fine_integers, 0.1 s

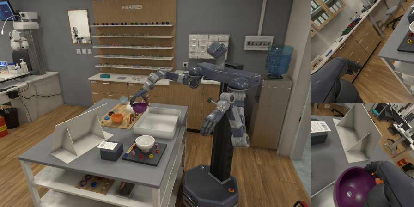R 573 -282 1073, -1 0 -100, 91 -41 -1, 96, tips 15 -16 121, 21 110 121, 4 109 124, -13 104 122, -28 103 103. L 416 289 1064, 22 3 -98, -96 -17 -22, 96, tips 15 12 123, 21 -106 124, 4 -106 125, -13 -107 122, -28 -104 102. Base. Camera 1243 1047 1688, -48 -79 -38, -85 53 -2
57307,-28173,107254,-26360,-17015,95,9600,1546,-1572,12103,2115,10995,12140,402,10929,12433,-1263,10370,12219,-2774,10316,10291,41625,28873,106354,-22699,19134,-2192,9600,1502,1201,12308,2110,-10567,12423,399,-10621,12530,-1255,-10689,12155,-2815,-10437,10222,0,0,0

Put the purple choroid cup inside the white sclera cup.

59311,-23258,107221,-26150,-17375,15,9521,1393,-110,12400,2020,10005,12485,426,9799,12592,-1246,10189,12263,-2764,10332,10298,41622,28894,106333,-22702,19140,-2193,9600,1502,1201,12308,2111,-10567,12423,399,-10621,12530,-1255,-10690,12155,-2815,-10437,10222,-16,-10,-1
